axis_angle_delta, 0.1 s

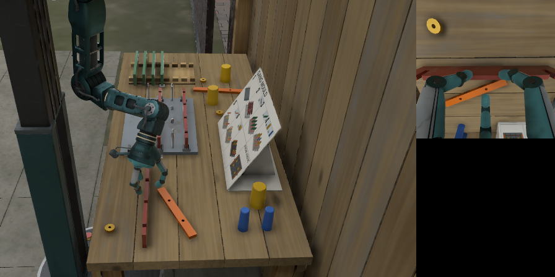R 215 -182 90, 1 0 -100, 51 86 1, 58, tips 0 -37 152, 32 19 152, -33 19 153. Base. Camera 280 -1291 1054, 9 81 -58, 100 -8 5

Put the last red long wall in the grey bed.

position: 0.1 0.0 -0.4; rotation: -0.54 0.71 0.45 0.6; gripper: 5.8; thumb: 0.0 -0.1 0.0; index: 0.1 0.0 0.0; middle: -0.1 0.0 0.0
base: 0.0 0.0 0.0
